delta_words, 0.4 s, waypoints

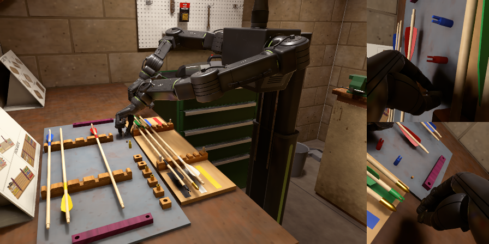R -213 363 1163, 1 100 0, -90 0 -43, 0, tips 13 37 104, 20 45 105, 5 42 105, -8 35 52, -18 34 46. L -232 419 949, -4 87 -50, 100 0 -8, 0, tips 13 -30 105, 13 -48 106, 5 -37 61, -8 -34 54, -18 -33 48. Base. Camera 445, 0 36 93, 100 -1 0

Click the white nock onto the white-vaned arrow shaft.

R right 19 up 3 near 40t500505498i500499500m501498499r500500499l500500500 L right 12 up 45 near 14 tipaway 6 ccw 1 tipleft 2 close 1t500493498i501504499m500500498r500500498l500500498 B500500500
